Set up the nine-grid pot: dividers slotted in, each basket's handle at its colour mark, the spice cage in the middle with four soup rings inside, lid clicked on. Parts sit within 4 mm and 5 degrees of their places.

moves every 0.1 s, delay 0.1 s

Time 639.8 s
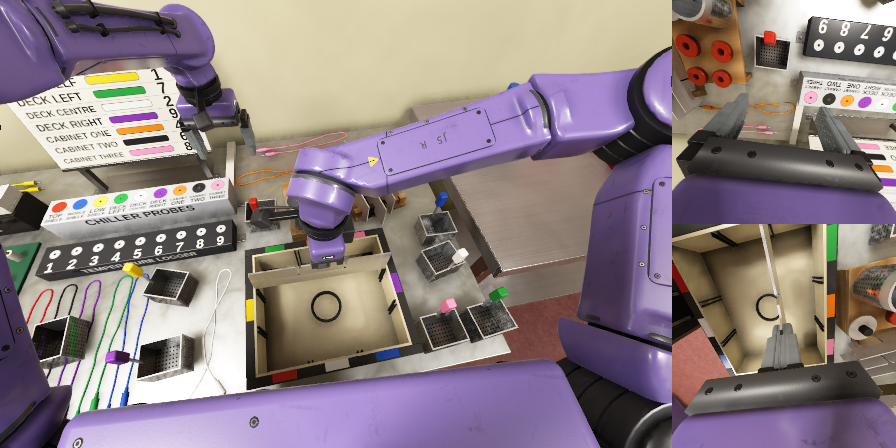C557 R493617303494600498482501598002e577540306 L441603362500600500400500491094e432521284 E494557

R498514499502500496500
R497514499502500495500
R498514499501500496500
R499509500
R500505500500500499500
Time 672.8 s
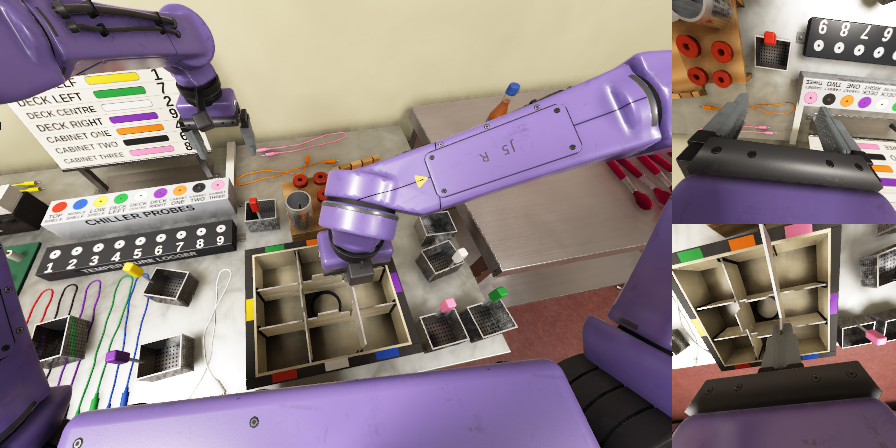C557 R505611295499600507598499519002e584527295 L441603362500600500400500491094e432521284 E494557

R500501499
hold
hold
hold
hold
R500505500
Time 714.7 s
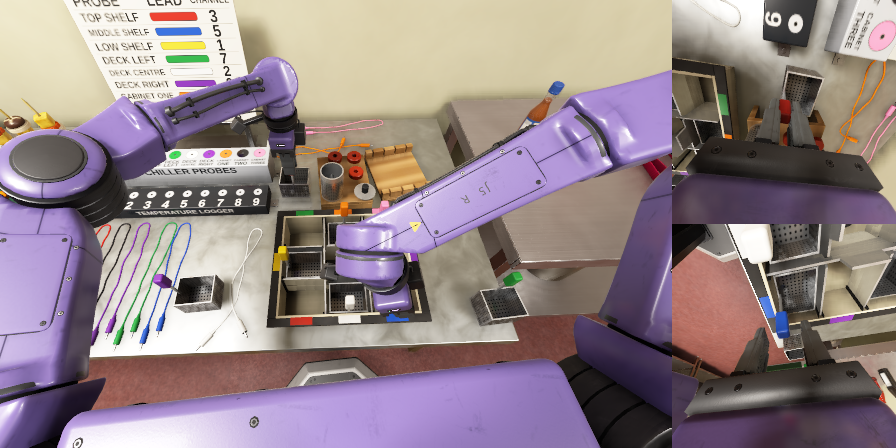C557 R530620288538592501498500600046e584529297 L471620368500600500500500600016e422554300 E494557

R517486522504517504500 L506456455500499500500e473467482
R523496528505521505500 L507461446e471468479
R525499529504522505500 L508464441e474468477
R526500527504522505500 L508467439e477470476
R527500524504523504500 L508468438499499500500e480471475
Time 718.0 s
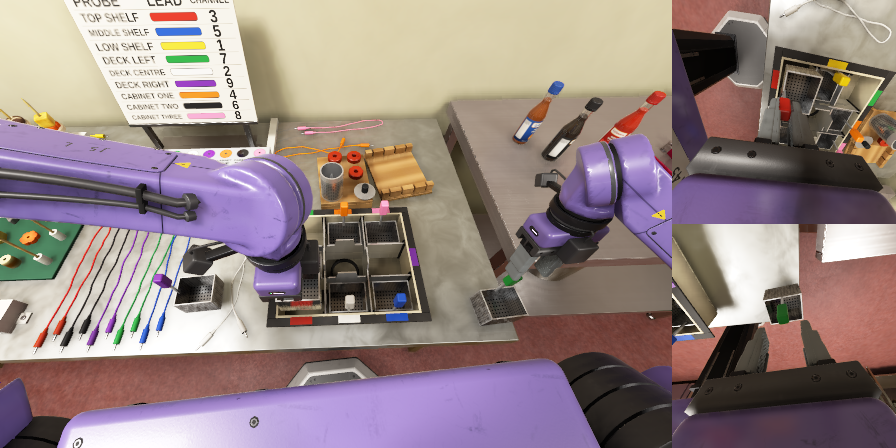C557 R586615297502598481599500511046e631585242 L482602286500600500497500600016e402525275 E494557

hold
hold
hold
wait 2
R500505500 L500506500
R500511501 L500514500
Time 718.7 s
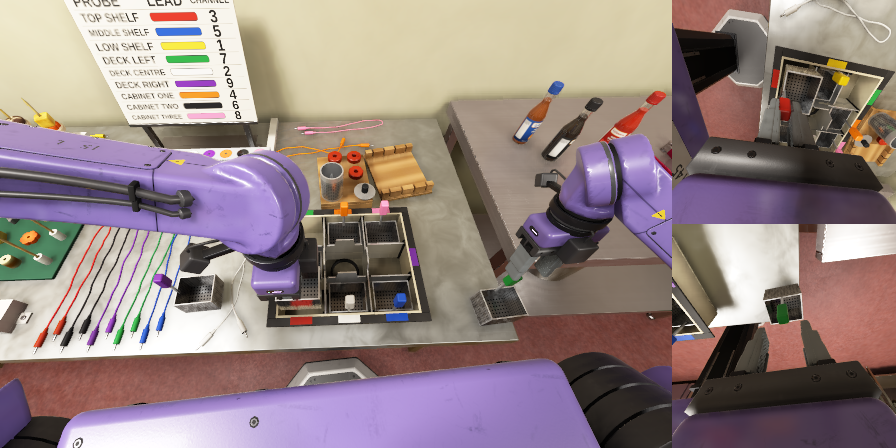C557 R586616297502598481599500511046e631585242 L482602286501600500497500600016e401526275 E494557

R500521501e499502496 L500525500
R500528501e499504493 L500533500
R500527500e498505494 L500541500
R499521500500500500500 L499544500
R499511500 L500539499e509515518
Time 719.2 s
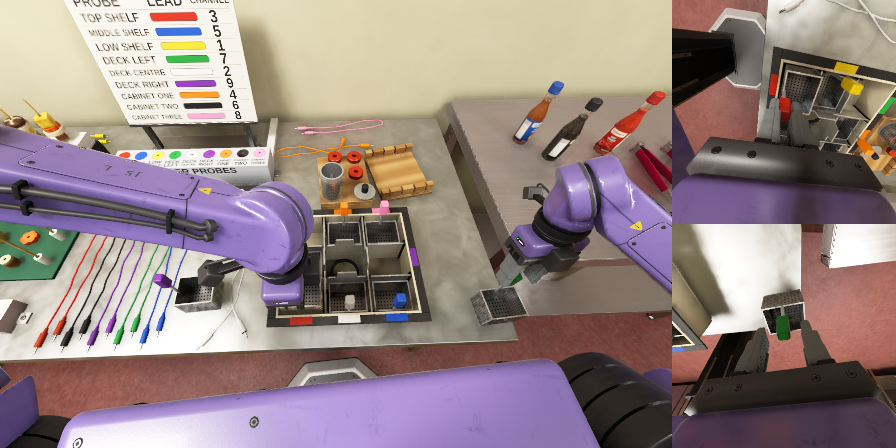C557 R586626298502598480599500512046e631587240 L482617287501600500497500600016e404530282 E494557

L500528499e506512513
L500515499
hold
hold
hold
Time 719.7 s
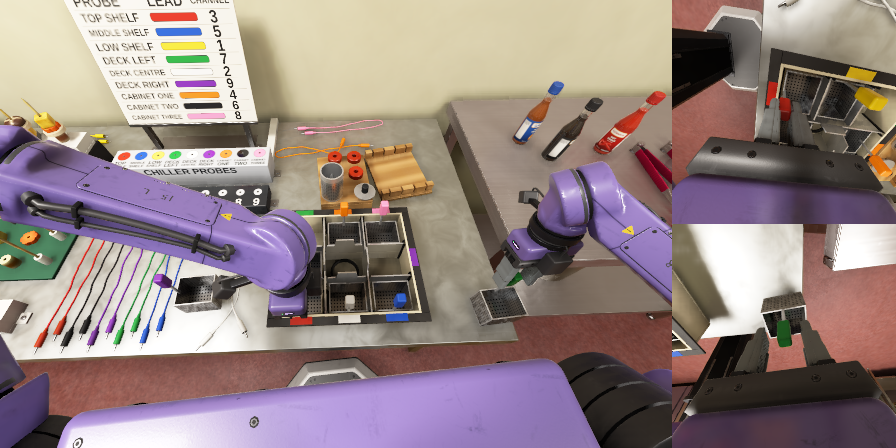C557 R585627298502598480599500511046e630587240 L482624286501600500497500600016e406533285 E494557

hold
R500500500500500500460 L500500501500500500530
R500500500500500500460
R500500500500500500460 L500500500
R500500500500500500484
hold
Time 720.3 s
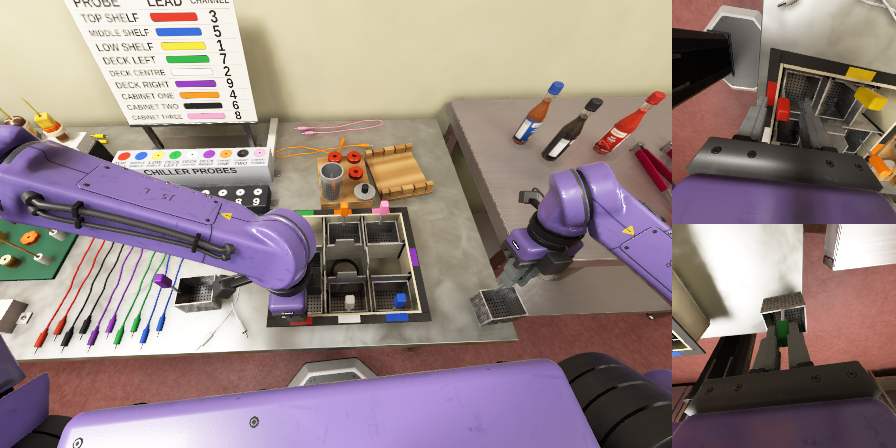C557 R585627298502598480599500511016e630587240 L482624286501600500497500600046e406533285 E494557

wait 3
R500491500 L500493500
R499482500 L499485500
R492469503 L495476502500500501500
R481462506 L488474505
R466460513500501500500 L473478511500499503500e474499480
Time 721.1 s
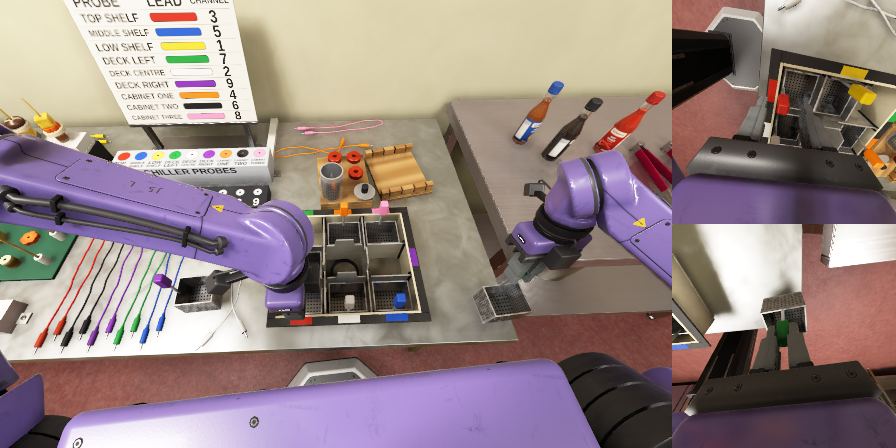C557 R583619299502598481599500512016e631583244 L481618287500600500497500600046e403530281 E494557

R454464518 L458484517499498504500e464506476
R445470522500502500500 L445491520499498505500e458512472
R440473523500502500500 L439495520499498505500e458515468
R438477523e470430554 L437498517500499506500e459518466
R437478523500502501500 L436500515500498506500
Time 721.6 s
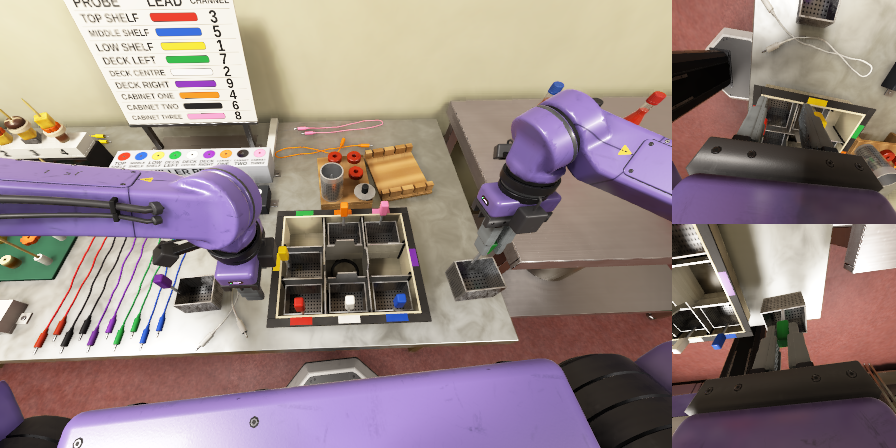C557 R561605307503598480600499510016e626554267 L459613295494600499494501600046e386535269 E494557

R437481523 L436501512500498507500
R437481524 L435502509500498507500
R436483524500501501500 L435502505500499507500e469530459
R436483524 L435502502500499506500e472536458
R436483524501502501500 L437501500500498506500e475539458
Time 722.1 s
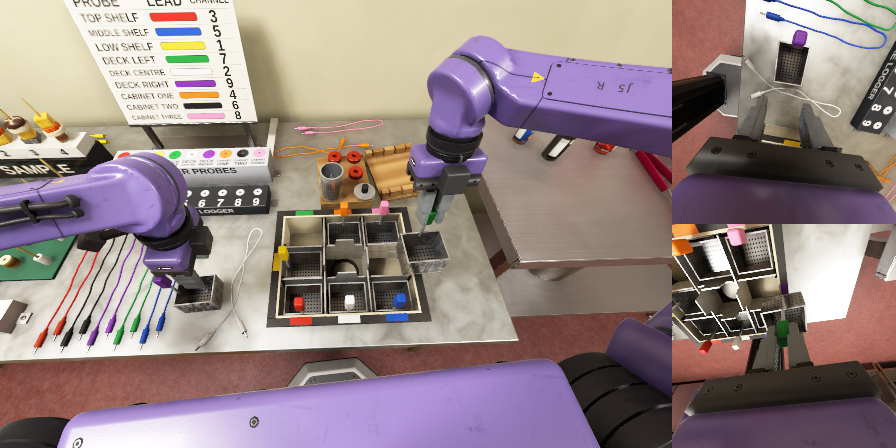C557 R534597318503598479600499508016e606538288 L431614298486599499492500600046e371547251 E494557

R436483524 L442501498500498506500
R437483524501502501500 L457504497
R437484524 L473506497
R437486525500501501500 L487506499
R437489526500501501500 L495503500499500502500
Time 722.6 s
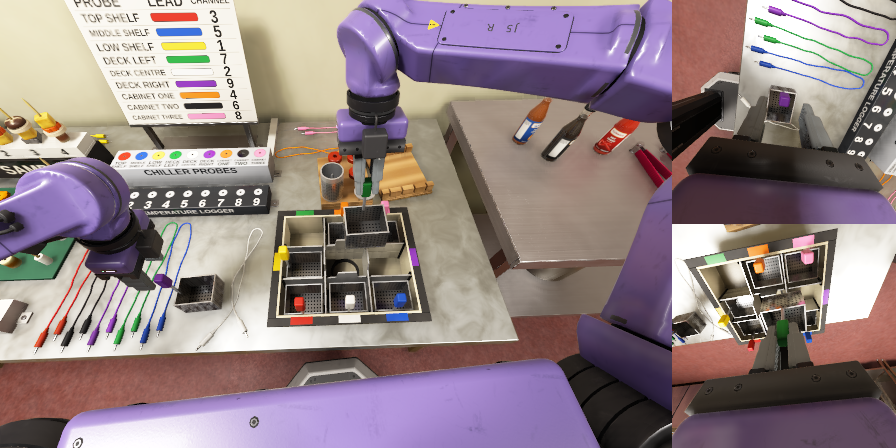C557 R507589328502598480600499506016e580532301 L414615298482598499490500600046e366560239 E494557

R437497525
R439507524501502501500
R449524520
R461537516501502501500
R478540510
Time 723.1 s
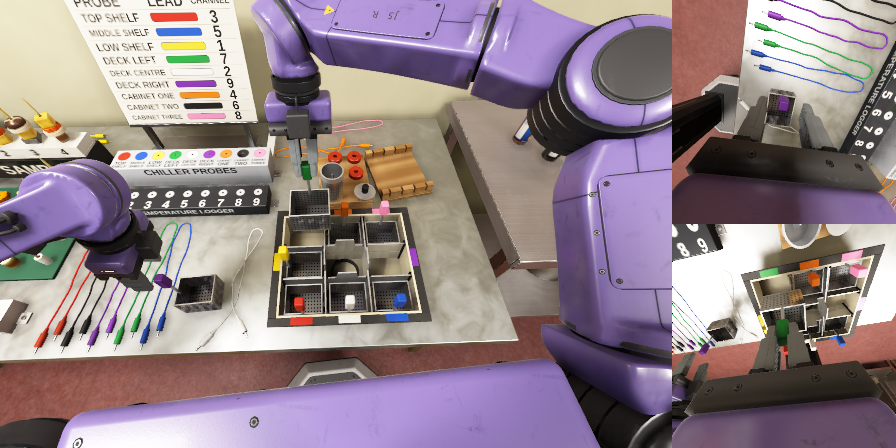C557 R483594337502598480600499504016e555537307 L414616298480598498490500600046e366560240 E494557

R491533506
R499520502
hold
R500502500
hold
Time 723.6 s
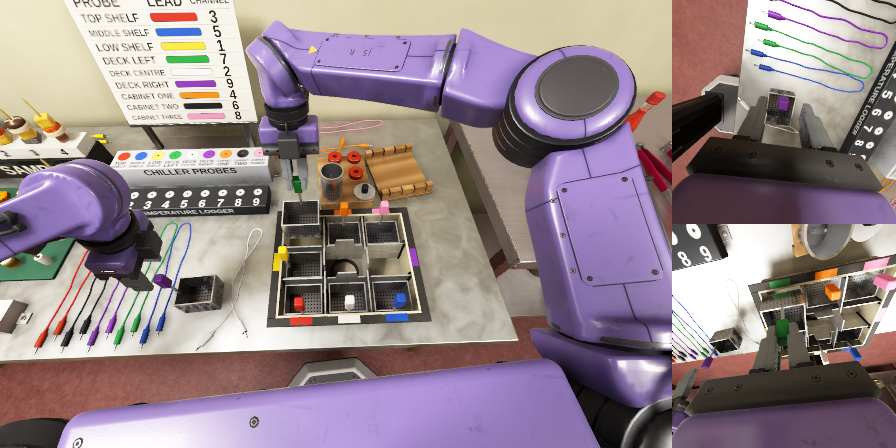C557 R480603338501598480600500503016e553542309 L414616298480598498490500600046e366560240 E494557

hold
L500500500
hold
hold
R501506499498500500500 L500505500
R501514499496500500500 L500511501
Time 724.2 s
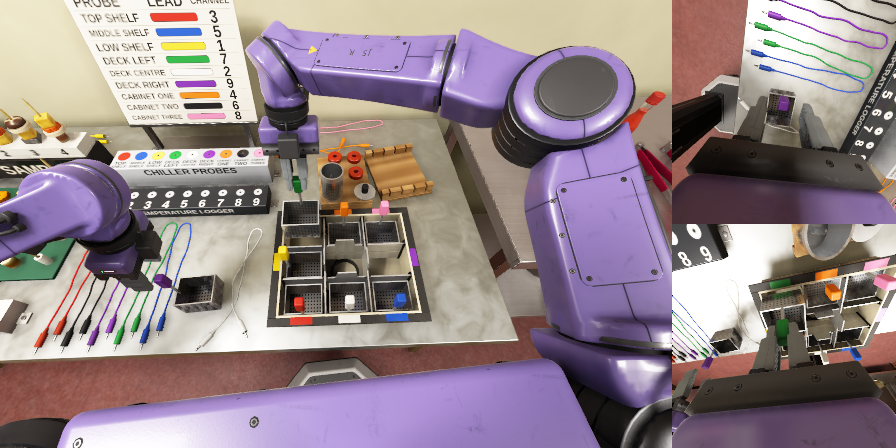C557 R480603339501598480600500503016e553542309 L414616298480598498490500600046e366560240 E494557

R501525499 L500521501500499500500
R501533500 L500528501
R501541500 L500527500
R501545500 L500521500
R500539500 L500511500
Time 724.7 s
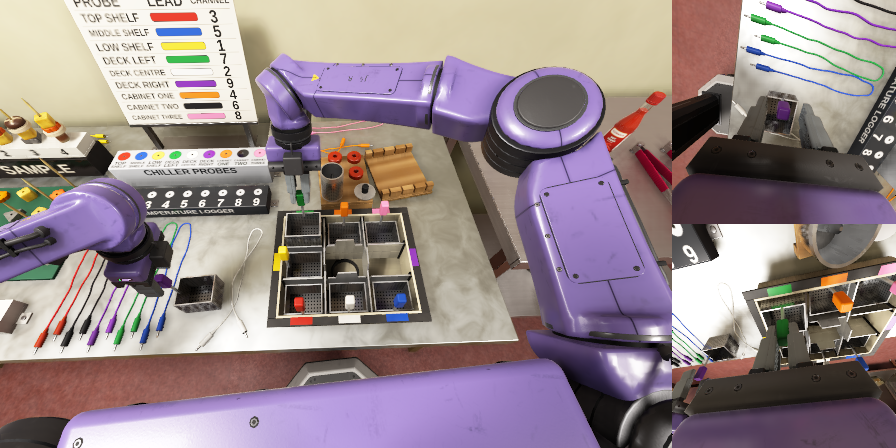C557 R481618338501597476600500503016e553549312 L414626298480598497489500599046e366561241 E494557

R500528500
R500514500
R500506500
R500501500
hold
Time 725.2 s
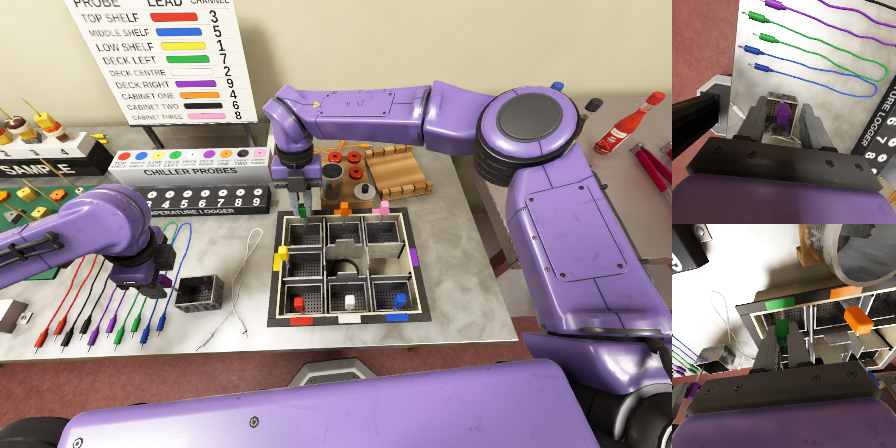C557 R481625338501597477600500503016e553553313 L414627298480598498489500599046e366562241 E494557

hold
R500500500500500500530 L500500500500500500460
L500500500500500500460
L500500500500500500463
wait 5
R500492500 L501492500500502500500
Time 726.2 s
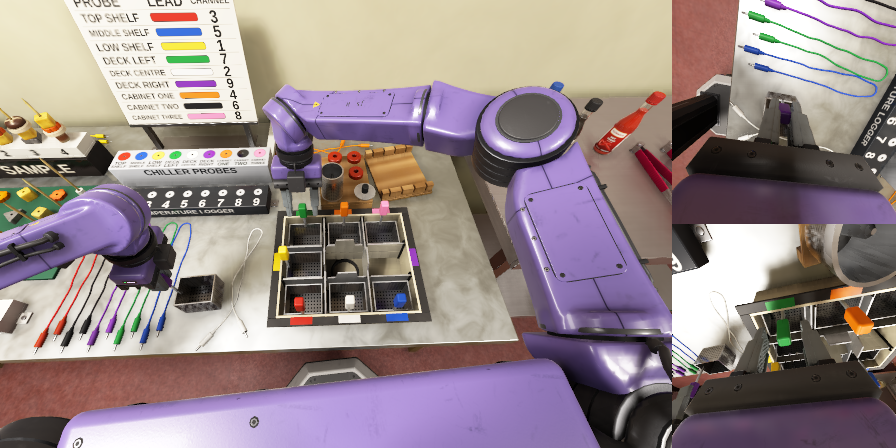C557 R481625338501597477600500503046e553553313 L414627298480598498489500599016e366562241 E494557

R501483500 L501482500500505500500
R503473501501500500500 L504468501501512500500
R509469502 L506460501500518500500
R524473507503500500500 L511457502500522500500
R540479513503500500500 L515459503500523500500
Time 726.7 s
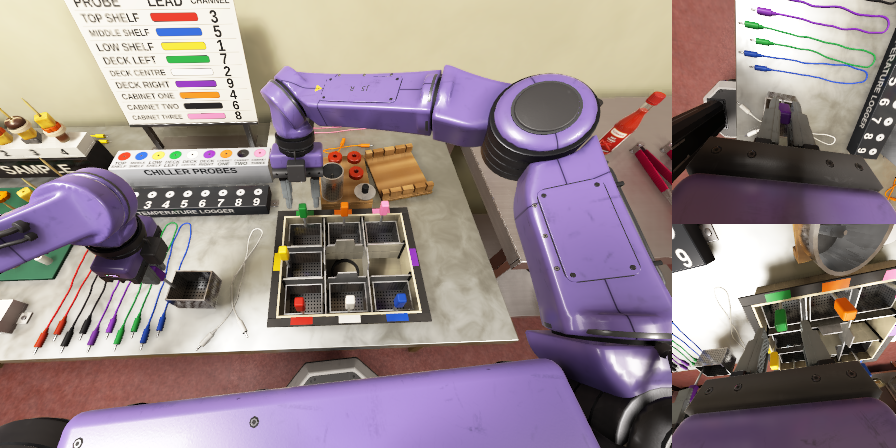C557 R483615339501598478600500503046e556548312 L416615299480598502508500600016e366559240 E494557

R555487517504500500500 L520463504500523500500
R561489519504500500500 L524467505500523500500
R564491520505500500500 L527471505500523500500
R564491520505500500500 L529475505500523500500e510478517
R564492520505500500500 L530478505500523500500e511479517
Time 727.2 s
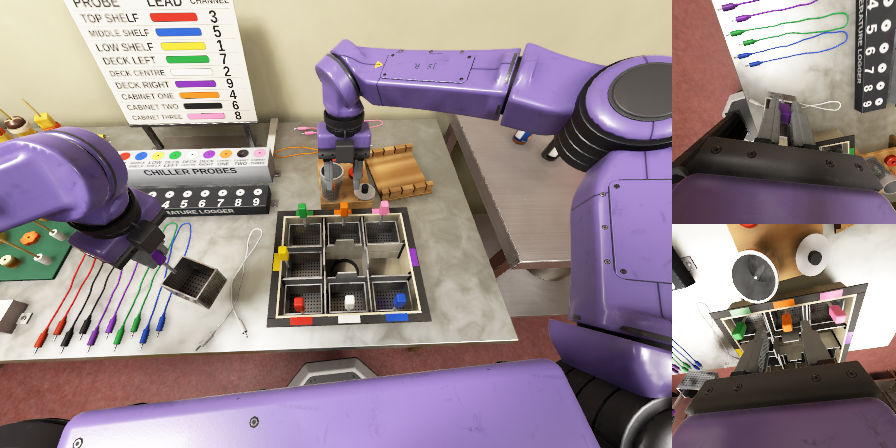C557 R508610347500599485600500503046e576543308 L425600301482598508542500591016e369548245 E494557

R564491520505500500500 L531481505500523500500
R564492520505499500500 L532483506500524499500
R564492520505499499500 L533486505500524499500
R564492520505500499500 L534488505500524499500
R563491520505500499500 L534490505500523500500
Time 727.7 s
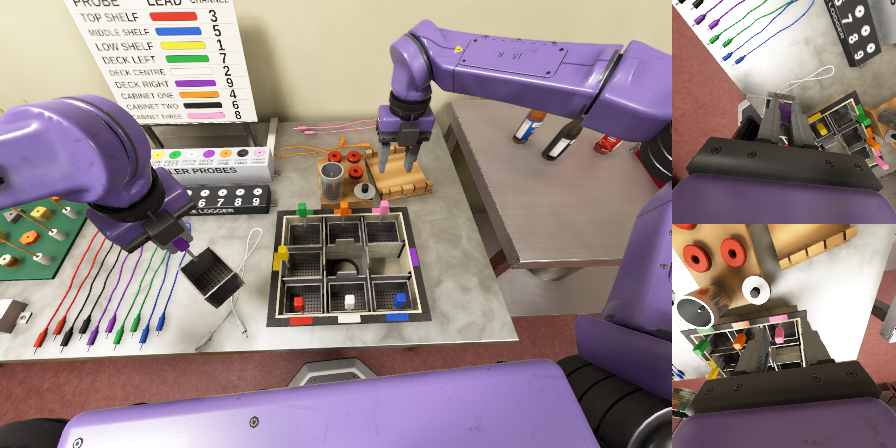C557 R536606356500600493600500504046e594541300 L439593303486598514571500570016e375539252 E494557

R562492520505500500500 L535491506500523500500
R559492519505499500500 L535492506500523500500
R548494515504500500500 L535493505500524499500e515493523
R534495511503500499500 L535494505500523499500e515495523
R517497506 L535495505500523499500e516496524
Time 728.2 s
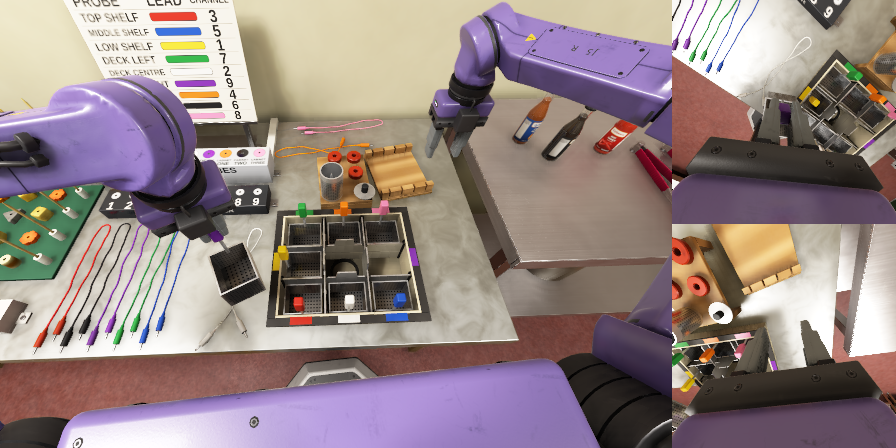C557 R559604363499600499600501504046e604543293 L455590305491598518591501541016e382534262 E494557

R507499503 L534496505500523499500
L535497505500524499500
L536498504500524499500
L536498504501524500500
L536498505501523500500
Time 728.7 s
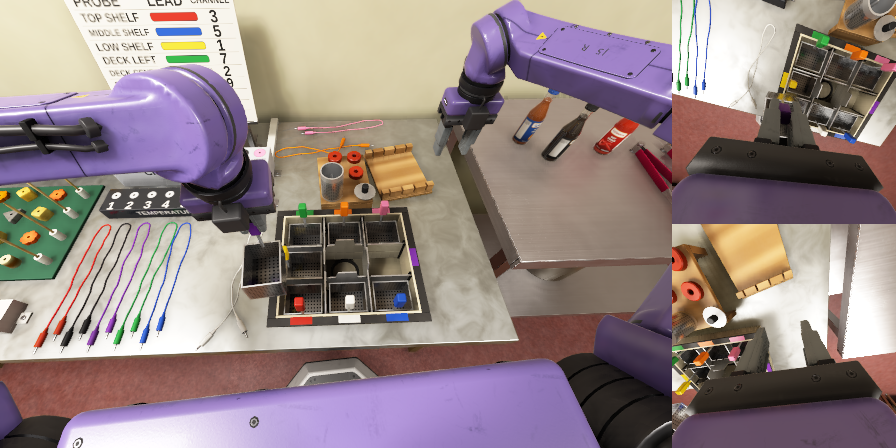C557 R562603364500600500600500504046e605543292 L470588307498598519600500507016e391532272 E494557

L535499505500523500500e520504524
L535499505500523499500e520508525
L535500504500524499500
L536500504500524499500
L536500504500523499500
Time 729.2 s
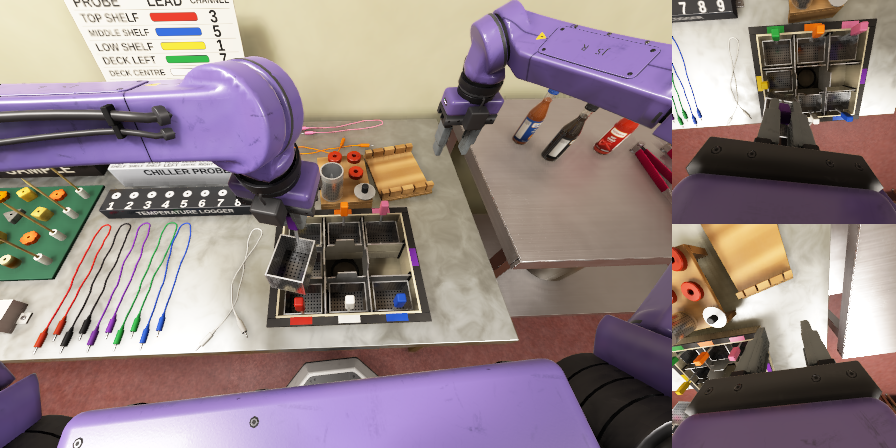C557 R562604364500600500600500504046e605543292 L486588309505598519596500471016e401535282 E494557

L536500504500523499500
L535500504500523500500
L535501504500524500500
L535502504500523500500e526514520
L535502504500523499500
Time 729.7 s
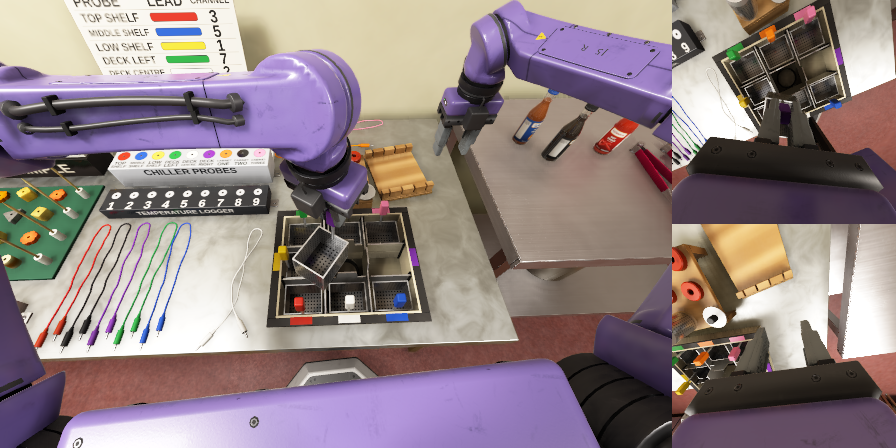C557 R562604364500600500600500504046e605543292 L501588311511598515580500440016e412538291 E494557

L535502503500523499500
L535502503500524499500
L535503503501524499500
L535503503500523499500
L535504504500523499500e531518512
